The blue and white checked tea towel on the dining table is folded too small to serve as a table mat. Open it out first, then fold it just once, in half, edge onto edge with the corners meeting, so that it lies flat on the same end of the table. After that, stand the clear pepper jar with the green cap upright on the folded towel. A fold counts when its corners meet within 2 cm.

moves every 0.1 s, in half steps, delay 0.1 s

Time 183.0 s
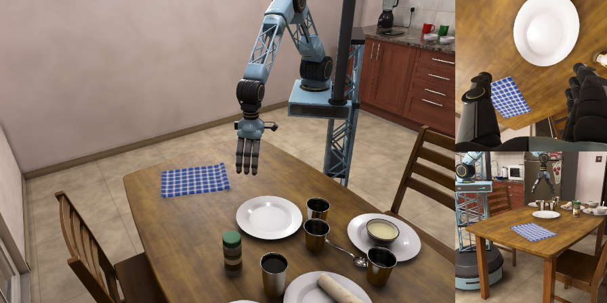C530 R512678544500600500473500404152t500408676i530590678m500590678r470590678e558542627

hold
R491506509500498500500t500503500i500497500m500497500r500497500
R477514522500496500500t500507500i500493500m500493500r500493500
R455526537500492500500t500510500i500490500m500490500r500490500
R439534550500490500500t500510499i500490499m500490499r500490499
R428542560500488500500t500503501i500501500m500501500r500501500
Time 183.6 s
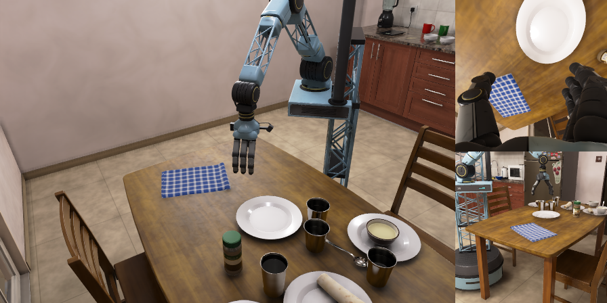C530 R505683550500600500478500402138t500418676i530579678m500579678r470579678e553543629

R423544565500488500500t500510502i500496501m500496501r500496501
R423546567500486500500t500498500i500497500m500497500r500497500
R421546567500486500500t500501499i500496500m500496500r500496500
R421546567498486500500t500500498i500498499m500498499r500498499
R421546567500488500500t500508501i500497501m500497501r500497501
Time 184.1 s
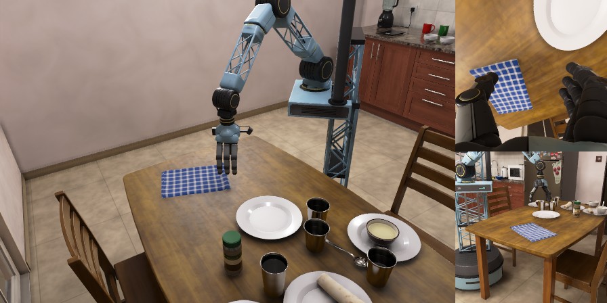C530 R485695567501600500490500401132t500421677i530576679m500576679r470576679e539549636

R421546567500488502500t500518502i500491501m500491501r500491501
R423546565500488502500t500500499i500501500m500501500r500501500
R423546567500486500500t500502500i500499500m500499500r500499500
R421546567500486500500t500491498i500505499m500505499r500505499
R419546567500486500500
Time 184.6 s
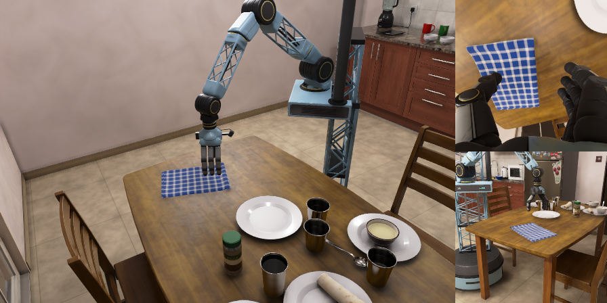C530 R466706583501600500501500400123t500427677i530573679m500573679r470573679e524557643

R421546567498488502500
R423544565498488502500e452538530
R430542559500488502500
R441534548500490500500
R455526537500492500500
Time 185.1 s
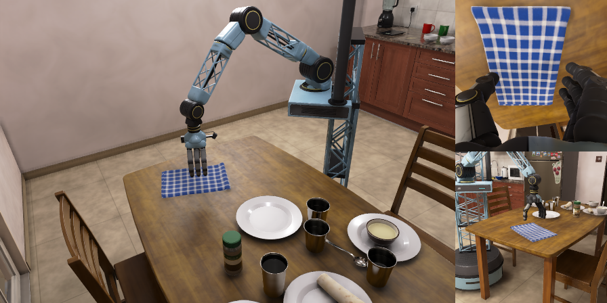C530 R448717599501600500512500401130t500422676i530575678m500575678r470575678e512567651

R473516524
R491506509
hold
hold
hold
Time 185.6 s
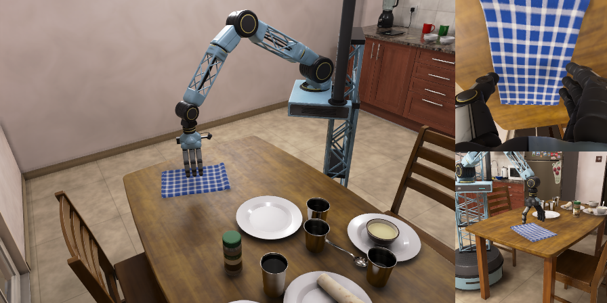C530 R444719602500600500514500401130t500422676i530575678m500575678r470575678e510569653

R500514500
R500532502
R500548502500500502500
R498550500
R500542500
R498536502
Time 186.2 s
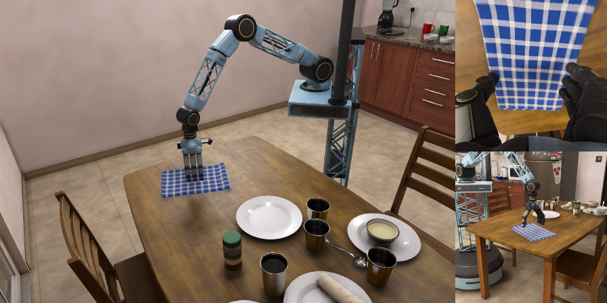C530 R444729602500600500514500401130t500422676i530575678m500575678r470575678e507575650

R500528502
R500522502
R500512500
hold
hold
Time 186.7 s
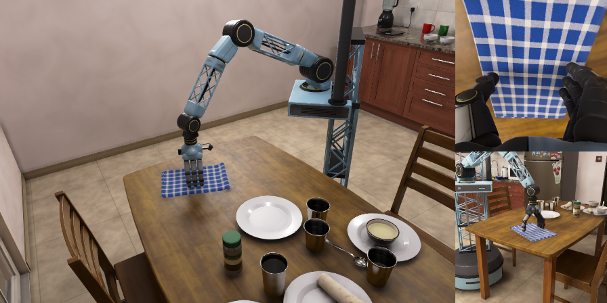C530 R444734602500600500514500401130t500422676i530575678m500575678r470575678e505578649

hold
hold
R500502500
R500504500498500498500
R500506500
R500506502
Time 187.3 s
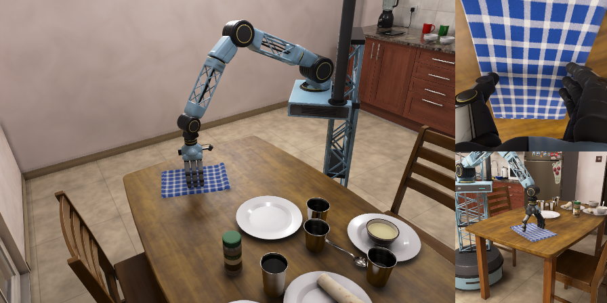C530 R444735602500600499514499401130t500422676i530575678m500575678r470575678e505579650

R502508500
R500508500
R500508500
R500506502
R502506500
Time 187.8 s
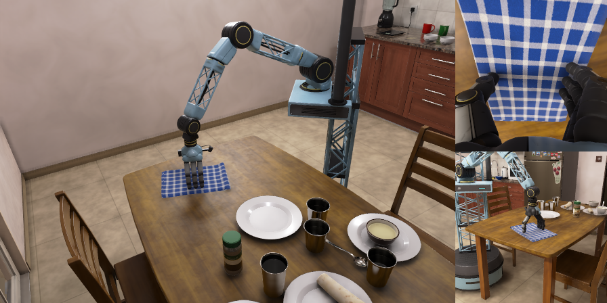C530 R444737602500600499514499401130t500422676i530575678m500575678r470575678e504580650

R500506500
R500508500
R500500500
Rt500501500
hold
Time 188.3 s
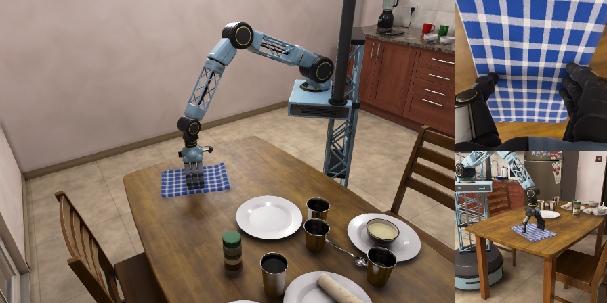C530 R444738602500600500514500401130t500422676i530575678m500575678r470575678e504580650

R500500502
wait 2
R498500502500498500500
R485502510500492500500
R471502521500484500500
R455502533500476500500
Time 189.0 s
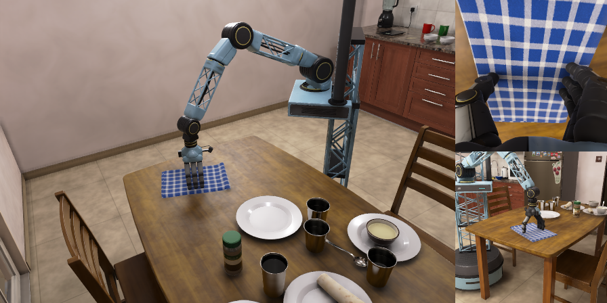C530 R443738603500600500517500402130t500422676i530576678m500576678r470576678e503582652

R447502539500470500500r500499500
R444502541500468500500t500501501
R444502541500468502500
R449502536500472502500i500499500m500499500
R458500529500476500500
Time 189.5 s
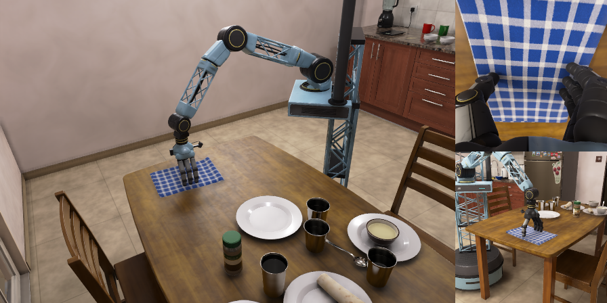C530 R430738613500600500542500409130t500423676i530576678m500576678r470576678e496587662

R475486518500486500500
R489468508t500499500
R500450500
R502442500
R502450500
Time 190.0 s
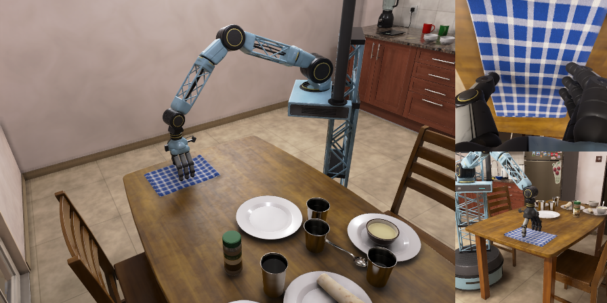C530 R425731616500600500549500413129t500423677i530575678m500575678r470576678e497583666

R500460498t500500499
R502480500
R500492500
hold
hold
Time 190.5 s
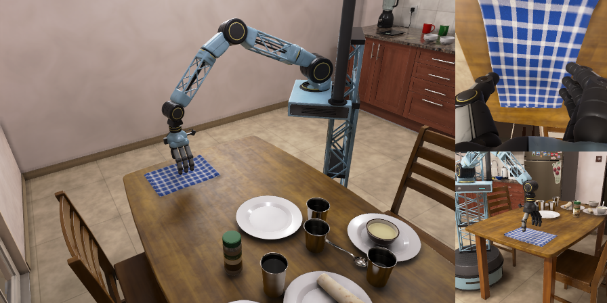C530 R425724616500600500549500413129t500423676i530575678m500575678r470576678e498580666

Rt500499500i500503500m500501500r500503500
Rt500495501i500515497m500505500r500515497
Rt500491502i500528492m500510501r500528492
Rt500487500i500538485m500513500r500538485
Rt500492501i500534482r500534482
Rt500494499i500521486r500521486
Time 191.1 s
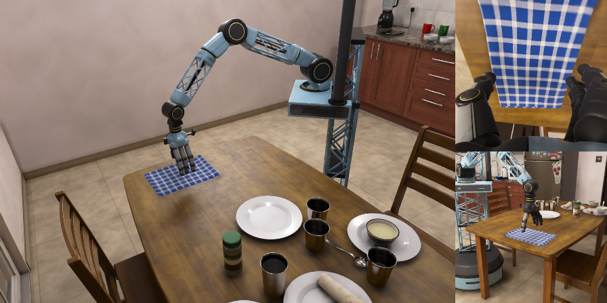C530 R426724615500600500549500413152t500412677i530610668m500588678r470611667e498580666

Rm500501500
Rt500498499
hold
R496498501500506500500t500503500m500496500
R492498501500520500500t500507500m500493500
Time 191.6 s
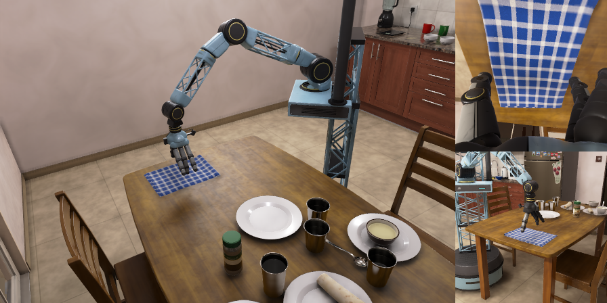C530 R425724616500600500548500412152t500408676i530624657m500589678r470625657e498580666

R484498500500536500500t500510500m500491500
R476496502498552500500t500510500m500490500
R470496501498562500500t500509500m500490500
R470496501500568500500t500508499m500490499
R471496498500570500500t500507499m500490499
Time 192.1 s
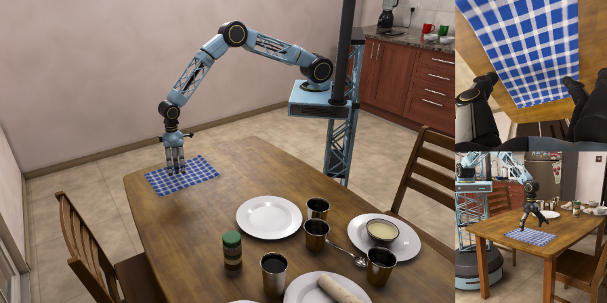C530 R419723616500600500505500400127t500423676i530624657m500573678r470625657e498582662

R472496500500570500500t500506500m500489500
R474496502500570500500t500506500m500489500
R474498502500570500500t500507500m500489500
R474496500500570500500t500509500m500489500
R474496500500568500500t500509500m500489500
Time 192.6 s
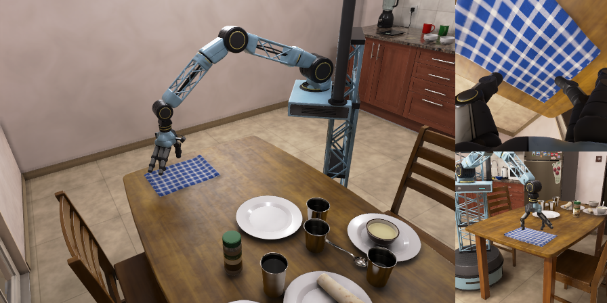C530 R413723616500600500446500416101t500432676i530624657m500556678r470625657e499586655

R472496502500568500500t500509500m500488500
R472498500500570500500t500509500m500488500
R470498501500570500500t500509500m500488500
R470502501500570500500t500509500m500489500
R472506500500568500500t500509500m500489500
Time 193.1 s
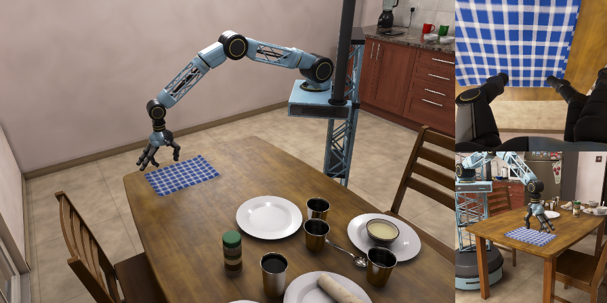C530 R405722616501600500407501463071t500444676i530624657m500539678r470625657e498593650

R472508500500570502500t500509500m500490500
R474508502500570502500t500510500m500495500
R474508500500570500500t500511500m500496500
R476510500500568500500t500512500
R474510500500570500500t500512499
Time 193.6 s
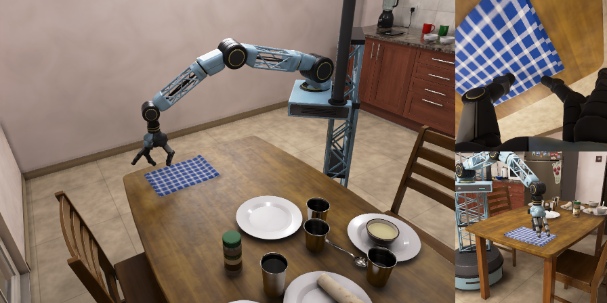C530 R398724616501600500403501523047t500458676i530624657m500529678r470625657e497602646

R476510502500570500500t500503499m500496499
R474510502500570500500t500509498i500496504m500484496r500497502
R476512502500568502500t500502500i500501500m500501500r500500499
R476510500500564502500t500504500m500505501r500501499
R482508499500554500500t500502501
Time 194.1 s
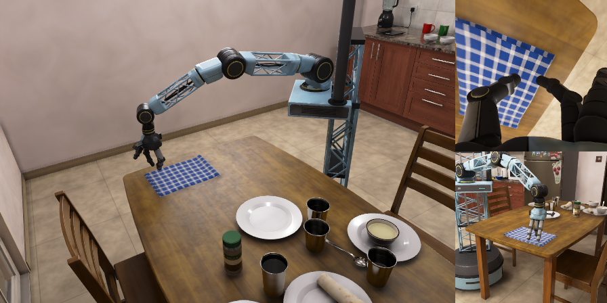C530 R392727616500600500433500574035t500467675i530624658m500525677r470624657e495612644

R484506500500542500500
R490504502500526500500
R496500501500512502500t500501500
hold
hold
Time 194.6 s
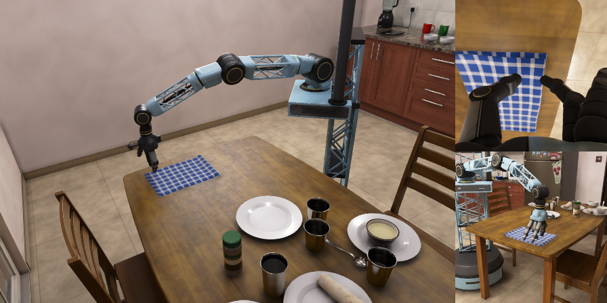C530 R390728616500600500451500587037t500469676i530624658m500528678r470625657e494616644

hold
Rt500512500i500499501m500511500
Ri500490508m500511501
Ri500487511m500511500
Rt500505500i500486510m500509500
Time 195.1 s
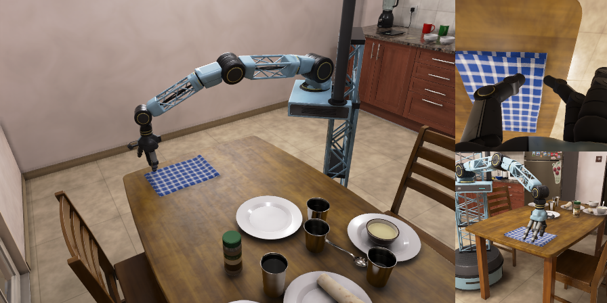C530 R390728616500600500450500587037t500479676i530616664m500539678r470625657e494616644

Ri500486509m500506500
Ri500485509
Rt500501500i500485508
Ri500485507
Ri500484507
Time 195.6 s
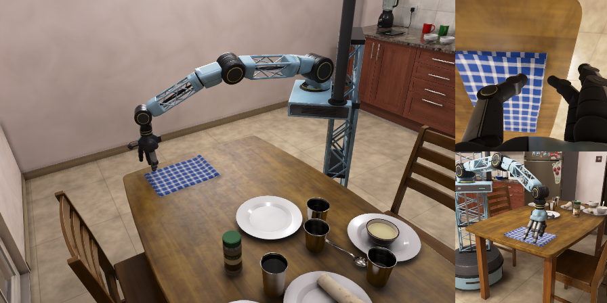C530 R390728616500600500450500587040t500481676i530594677m500544678r470625657e494616644

Ri500484506
Ri500487504
Ri500491502
Ri500493501
R499504492500500498500i500493501
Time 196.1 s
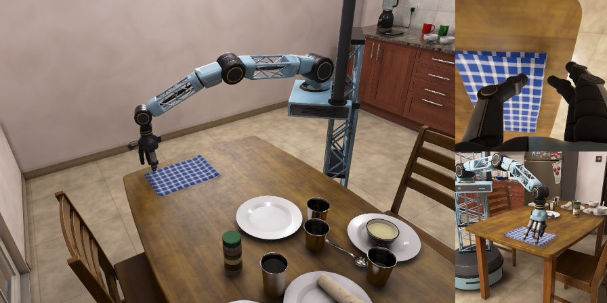C530 R390728616500600500450500587040t500481676i530575683m500544678r470625657e494616644

R497514478503500493500i500493501
R497526470505500493500i500494501
R500532472i500494500
R501530484i500495500
R501528494498500502500i500496500
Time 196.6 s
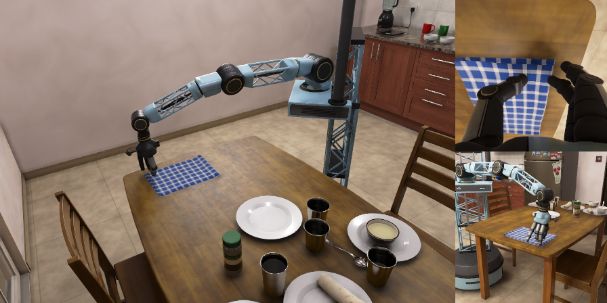C530 R390734610503600502450499587040t500481676i530565684m500544678r470625657e493630643

R498524498i500495500
hold
Ri500496499
Ri500496499
Ri500496499
Ri500495499
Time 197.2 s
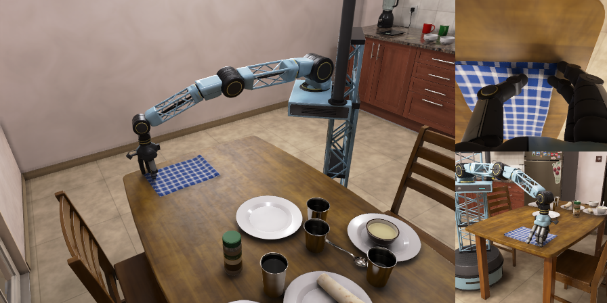C530 R390737610502600502450500587040t500481676i530557683m500544678r470625657e493632643

Ri500495499
R494502499502500498500i500495499
R492502499503502493500i500495499
R498506502503502491500i500495499
R507504505503500493500i500495499e493600533
R502500500500500500500i500495498e504490497
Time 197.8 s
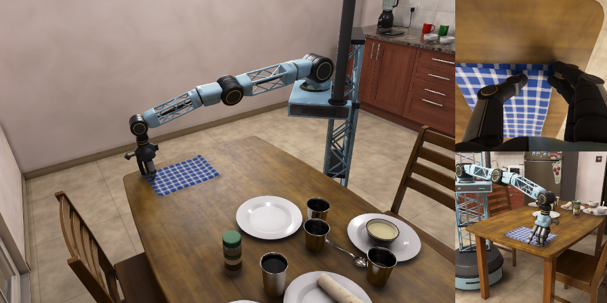C530 R389737610506600504451500587040t500481676i530550681m500544678r470625657e491649649

R498500498498500502500i500495498
Ri500494498
Ri500495498
hold
hold
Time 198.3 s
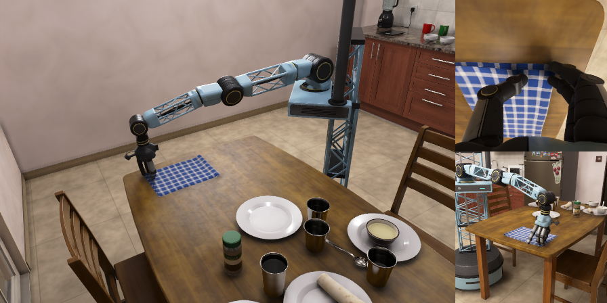C530 R388737610505600503451499587040t500481676i530542678m500544678r470625657e492644647

hold
R504502501502500502500
R510500500503498504500
R508500501
R504504501
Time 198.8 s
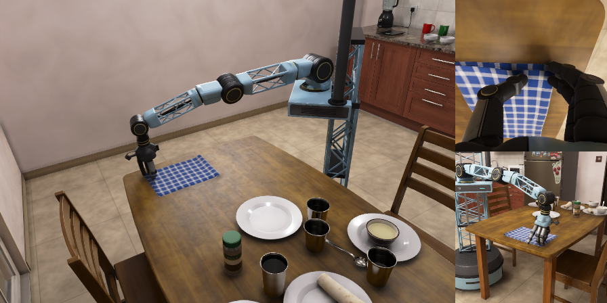C530 R390737610504600504450498587039t500482676i530541678m500544678r470625657e493636644

R500508502
R500504500
R500506500
hold
hold
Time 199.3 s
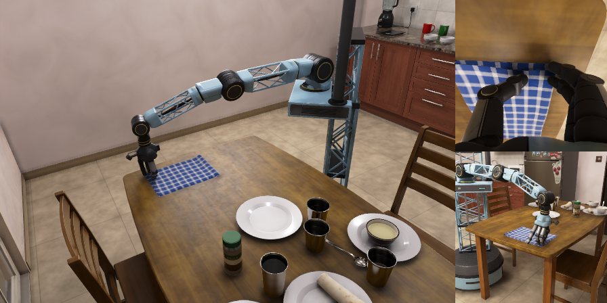C530 R390737610503600504450498587039t500482676i530541678m500544678r470625657e493636644

R500504500499500496500
R500504502497500494500
R498506502495500495500
R500504502495500495500
R500504502
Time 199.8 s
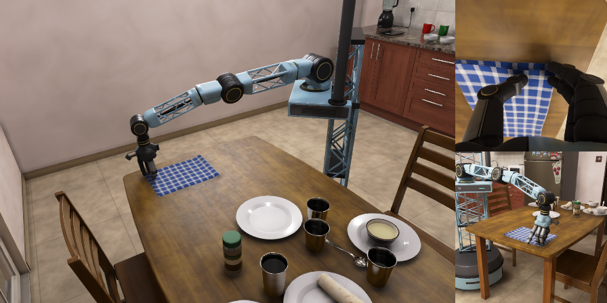C530 R390737610506600503450501587039t500482676i530541678m500544678r470625657e491644647

hold
hold
hold
hold
R502506500502500500500
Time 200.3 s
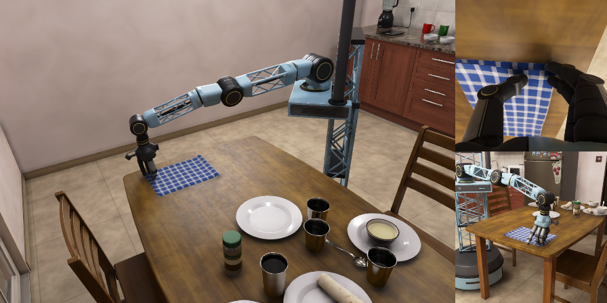C530 R389737610507600502450502587039t500482676i530540678m500544678r470625657e491645648

hold
hold
hold
Rt500512497m500489500
Rt500514496m500493502
Rm500485497
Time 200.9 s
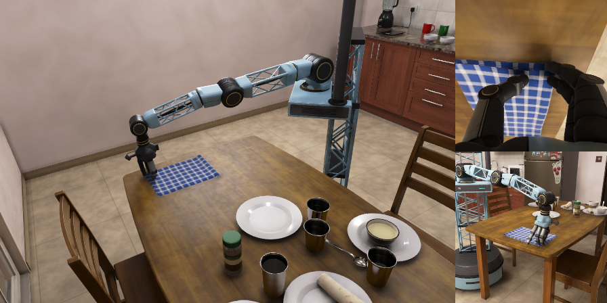C530 R389737610507600503450500587028t500489674i530540678m500540678r470625657e491647648

Rm500485497
Rm500485497
Rm500488498
Rm500489498
Rm500489498
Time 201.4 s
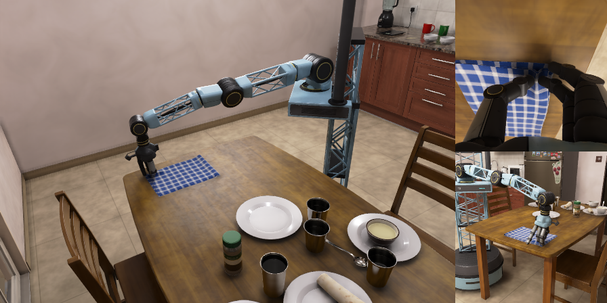C530 R389737610506600503450500587003t500495672i530540677m500521675r470625657e491647648

Rm500489498
Rm500489497
Rm500489497
Rm500488496
Rm500488496
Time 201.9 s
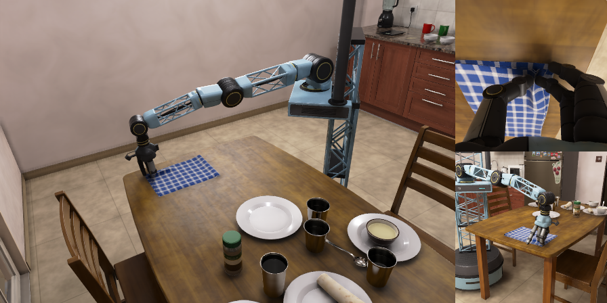C530 R389737610506600503450500587000t500493673i530540677m500516675r470625657e491647648

Rm500488496
Rm500487496
R502500500498500500500m500487495
R502492500496500503500m500487495
R508480501495500507500
R511468504m500487494
R511458504497500505500m500487494
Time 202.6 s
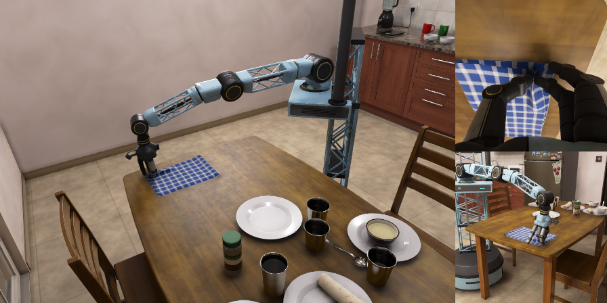C530 R390735610504600501450501587000t500491674i530541678m500515676r470625657e493628644

R507462505499500504500
R507468503499500504500
R505478503m500487495
hold
hold
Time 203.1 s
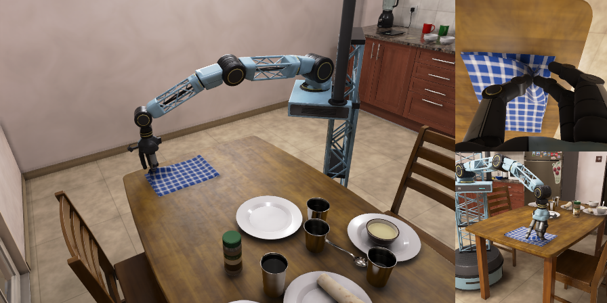C530 R392728611501600500450501587000t500491674i530541678m500514675r470625657e495617642

R500500500
Rm500487494
hold
R502500500498500502500
R512496496495498507500
